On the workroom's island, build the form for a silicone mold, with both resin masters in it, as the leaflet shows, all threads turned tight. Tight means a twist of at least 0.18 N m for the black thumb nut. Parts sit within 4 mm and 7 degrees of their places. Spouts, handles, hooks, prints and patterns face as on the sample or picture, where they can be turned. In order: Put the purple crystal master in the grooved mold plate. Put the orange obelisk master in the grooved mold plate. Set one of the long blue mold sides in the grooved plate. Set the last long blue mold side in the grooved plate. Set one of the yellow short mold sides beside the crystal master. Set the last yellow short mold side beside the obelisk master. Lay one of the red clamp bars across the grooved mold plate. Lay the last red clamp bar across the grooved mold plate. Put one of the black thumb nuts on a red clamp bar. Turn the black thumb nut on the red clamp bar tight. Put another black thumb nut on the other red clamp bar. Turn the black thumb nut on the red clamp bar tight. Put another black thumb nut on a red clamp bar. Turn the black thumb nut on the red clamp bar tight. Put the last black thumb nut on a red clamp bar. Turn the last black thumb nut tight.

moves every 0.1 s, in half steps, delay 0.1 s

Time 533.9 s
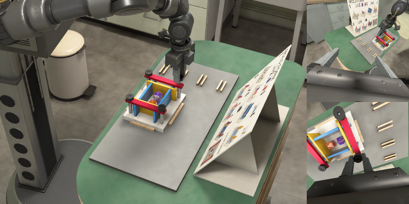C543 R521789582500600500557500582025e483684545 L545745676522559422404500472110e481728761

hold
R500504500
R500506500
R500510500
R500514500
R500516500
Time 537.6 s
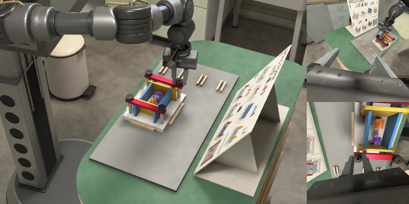C543 R521793582500600500404500528025e486701537 L545745676522559422404500472110e481727761

R500500500500618500500e500502500
R500500500500620500500e500500500
R500500500502614500500e500502498
R500500500500592500500
R500500500500566500510
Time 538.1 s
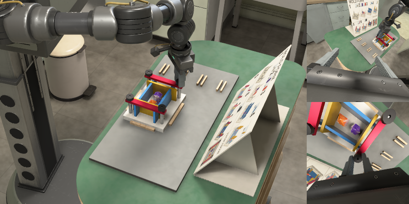C543 R521793582500600500475500597025e486701537 L545745676522559422404500472110e481727761

R500500500502534500500
R500500500500512500500
hold
R498500500500494500500
R498500498502464500500
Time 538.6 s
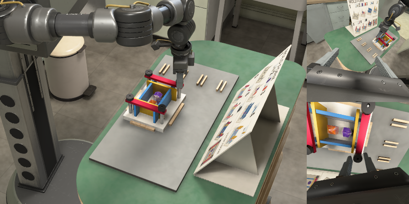C543 R521793582500600499506501600035e486703537 L545745676522559422404500472110e481727761

R500498498502428500500e499480504
R500498498500400500500
R500500500500388500500
R498500502500384500500e499474516
R500500500500380500500
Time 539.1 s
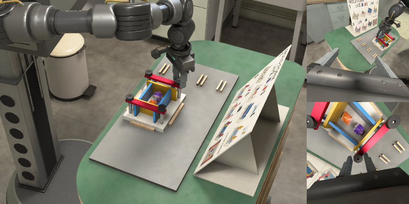C543 R521793581500600500446500584035e486699538 L545745676522559422404500472110e481727761

R500500500500380500500
R500500498500380500500e495466517
R500498500500380500500
R498498500500380500500
R498500500500382500500e498486509
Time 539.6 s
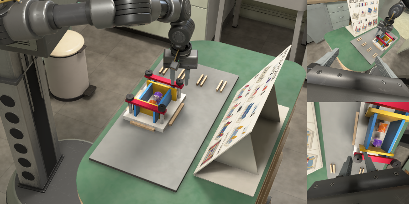C543 R521793582500600500400500495035e485691543 L545745676522559422404500472110e481727761

R500500500500382500500
R500500500500382500500e500498502
R500500498500382500500e499500496
R500500498502382500500e501504494
R500500500500380500500e499502496
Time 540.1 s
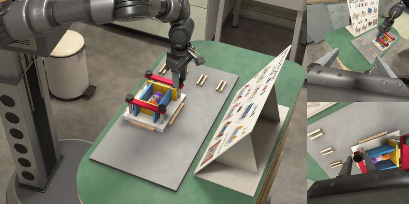C543 R521793582500600500454500411035e485689544 L545745676522559422404500472110e481727761

R500500500500380498500e500500498
R500500500500382500500e500500502
R500498500500382500500e500498500
R500500500500380500500e500500502
R500500500500380500500e500500500
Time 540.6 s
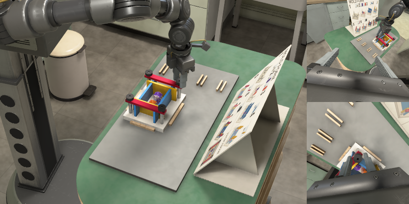C543 R521793582500600500554500416035e485689544 L545745676522559422404500472110e481727761

R500500498500380500500e500502498
R500500498500380500500e500500498
R498500500500382500500e500500500
R500498500500382500500e500498502
R500500500500382500500e499494504
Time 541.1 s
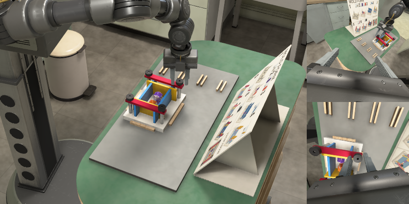C543 R521793582500600500600500505035e485689544 L545745676522559422404500472110e481727761

R500500500500380500500
R498500500500384500500
R500498500500408500500
R498500500500436500500
R500500500500466500500
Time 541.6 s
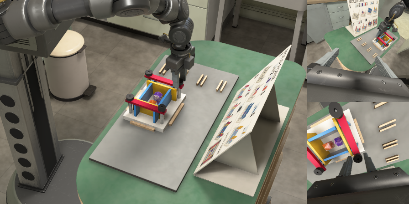C543 R521793582500600500552500586035e484685547 L545745676522559422404500472110e481727761

R500500498
hold
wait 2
R500500500500500500487
hold
hold
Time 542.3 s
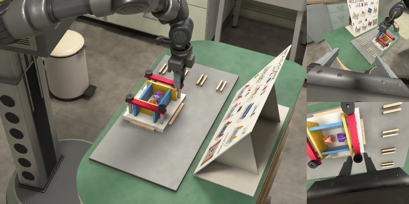C543 R521793582500600500538500592035e484684548 L545745676522559422404500472110e481727761

hold
hold
hold
R500500500500520500496
R500500500500554500500
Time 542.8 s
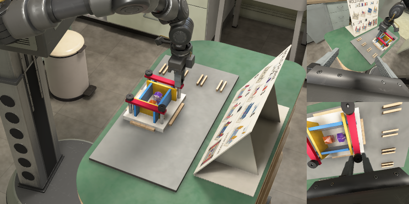C543 R521793582500600500539500592025e484684548 L545745676522559422404500472110e481727761

R500500500500588500500
R500500500500606500500
R500500500500616500500
R500500500500618500500
R500500500500620500500
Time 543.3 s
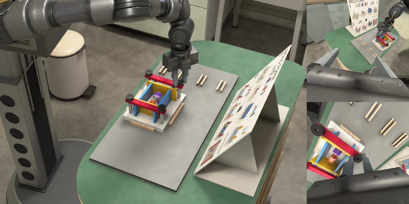C543 R521793582500600500594500533025e485689544 L545745676522559422404500472110e481727761

R500500500500618500500
R500500500500620500500
R500500500500620500500
R500500500500618500500
R500500500500618500500
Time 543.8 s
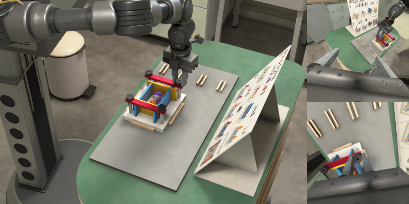C543 R521793582500600500576500435025e486697539 L545745676522559422404500472110e481727761

R500500500500618500500e500518488
R500500500500620500500e499502494
R500500500500618500500
R500500500500620500500e500500498
R500500500500618500500e500498502
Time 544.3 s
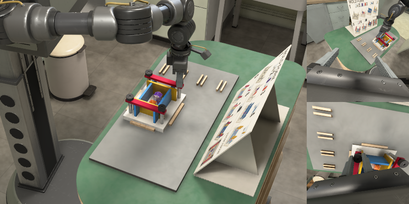C543 R521793582500600500482500402025e486701537 L545745676522559422404500472110e481727761

R500500500500618500500e500498502
R500500500500620500500e500500498
R500500500500620500500e500500498
R500500500500620500500e500498502
R500500500500620500500e500500502
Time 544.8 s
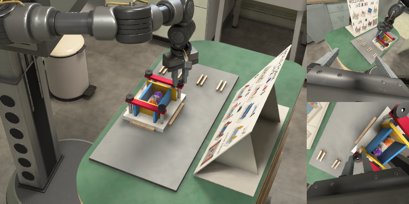C543 R521793582500600500406500467025e486701537 L545745676522559422404500472110e481727761

R500500500500618500500e500500502
R500500500500618500500e500504498
R500500500500618500500e500500502
R500500500500620500500e500502500
R500500500500620500500e500498502
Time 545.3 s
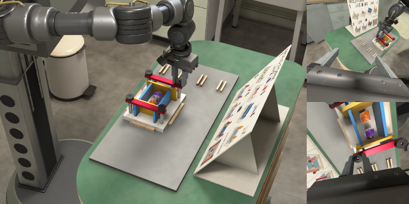C543 R521793582500600500424500565025e486701537 L545745676522559422404500472110e481727761

R500500500500620500500
R500500500500604500500e502514498
R500500500500578500500
R500500500500548500510
R500500500500520500500
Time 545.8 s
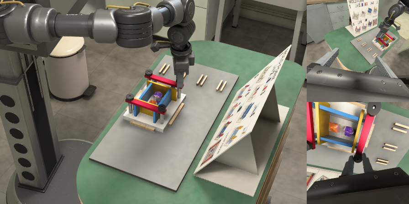C543 R521794582500600500500500600025e486703537 L545745676522559422404500472110e481727761

hold
hold
R498500498500480500500
R498500498500446500500
R500498500500414500500e500478510
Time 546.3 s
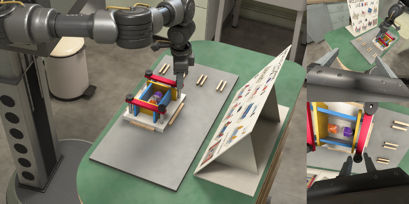C543 R521794582500600500496500600035e486704536 L545745676522559422404500472110e481727761

R500498500500392500500
R500498500500384500500
R498500500500382500500e496468511
R500500500500380500500
R500500500500382500500
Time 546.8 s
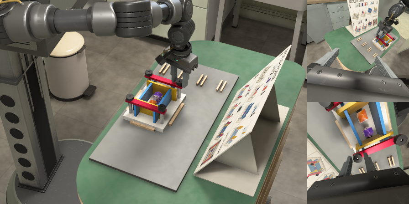C543 R521794582500600500416500554035e486698539 L545745676522559422404500472110e481727761

R500500500500380500500e497470517
R500500500500382500500
R500498498500380500500
R498498498500382500500
R498500500500380500500e497486507
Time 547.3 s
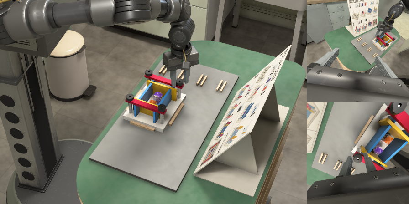C543 R521793582500600500411500455035e485691543 L545745676522559422404500472110e481727761

R500500500500382500500e500500500
R500500500500382500500e500500498
R500500500500382500500e500500500
R500500500500380500500e500500498
R500500500500382500500e499502496
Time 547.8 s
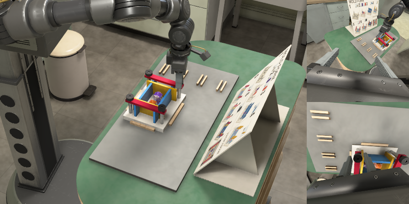C543 R521793582500600500495500400035e485689544 L545745676522559422404500472110e481727761

R500500500502382500500e500498498
R500500500500380500500e500500498
R500500498500380500500
R498500498500382500500e500500500
R500498500500382500500e500500498
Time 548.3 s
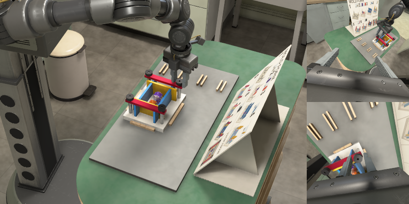C543 R521794582500600500584500446035e485689544 L545745676522559422404500472110e481727761

R500500500500382500500e500502498
R500500500500380500500e500502498
R500500500500380500500
R500500500500382500500
R500500498500382500500
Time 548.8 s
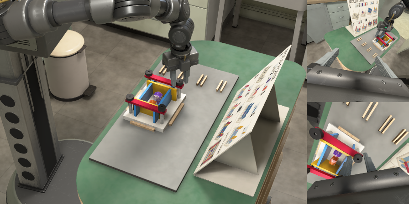C543 R521794582500600500589500546035e485688544 L545745676522559422404500472110e481727761

R500498498500398500500
R498500500500422500500
R500500500500452500500
R500500500500478500500
hold
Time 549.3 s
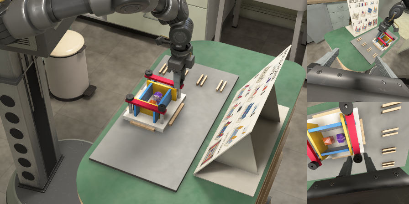C543 R521794582500600500539500592035e484684549 L545745676522559422404500472110e481727761

hold
R498500500500500500487
hold
hold
hold
R500498500500506500500
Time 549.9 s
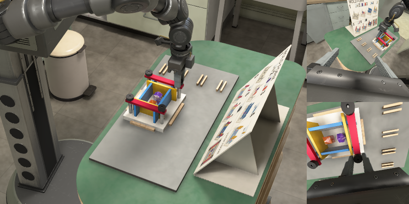C543 R521794582500600500538500592025e484684549 L545745676522559422404500472110e481727761

R500498500500536500500
R500498500500572500496
R500500500500600500500
R500500498500612500500
R500500498500618500500
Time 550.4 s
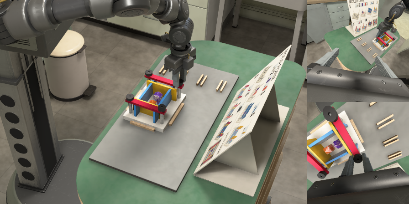C543 R521794582500600500573500568025e484686546 L545745676522559422404500472110e481727761

R500500498500620500500
R500500498500618500500
R500500498500618500500
R500500498500620500500
R498500500500618500500
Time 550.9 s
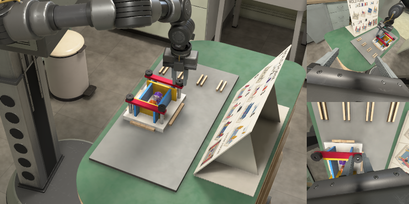C543 R521794582500600500596500471025e485694541 L545745676522559422404500472110e481727761

R498500500500618500500
R498500500500618500500e502524489
R498500500500618500500
R498500500500620500500e501510496
R498500500500618500500e499502496
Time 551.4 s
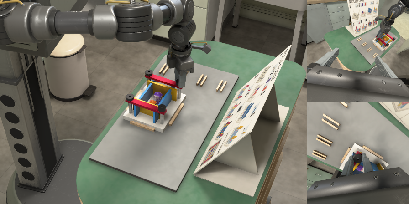C543 R522794582500600500523500403025e486701538 L545745676522559422404500472110e481727761

R498500500500618500500e500498502
R496500501500618500500e500502500
R498500500500618500500e500500502
R498500500500620500500e500502500
R498500502500620500500e500500502
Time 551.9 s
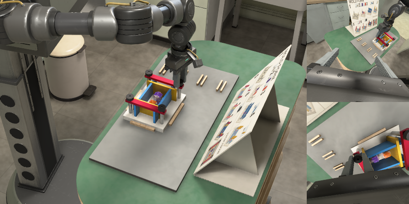C543 R522794581500600500427500431025e486701537 L545745676522559422404500472110e481727761

R498500502500620500500e500502500
R498500502500620500500e500500500
R498500502500618500500e500498502
R498498502500618500500e500500502
R498498502500618500500e500500502
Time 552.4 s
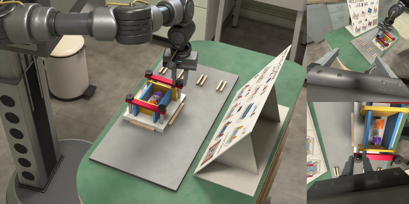C543 R521794581500600500404500529025e486701537 L545745676522559422404500472110e481727761

R500500502500618500500e500502502
R500500502500618500500e501498506
R500500502500614500500e500500502
R500500502500592500500
R500498500500564500510
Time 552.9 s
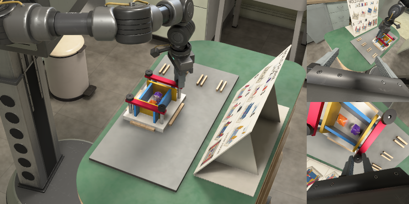C543 R521794581500600500476500597025e486701537 L544745676522559422404500472110e481727761

R500498500500534500500
hold
hold
R500500500500494500500
R500500500500464500500
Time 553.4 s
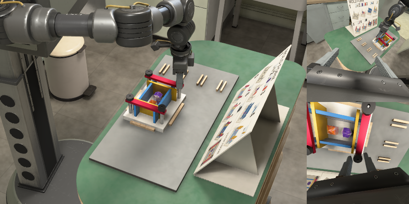C543 R521794582500600500505500600035e486703537 L545745676522559422404500472110e481727761

R500500500500428500500
R500500500500400500500e498472509
R500500500500388500500
R498500500500384500500
R498500500500382500500
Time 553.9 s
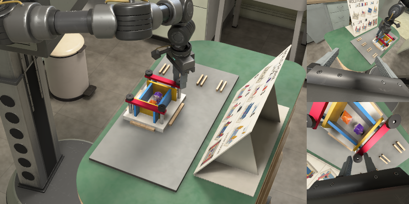C543 R521794582500600500445500584035e486699538 L545745676522559422404500472110e481727761

R500500500500380500500e497468517
R500500498500380500500
R500498500500382500500
R498498500500380500500
R500498500500382498500
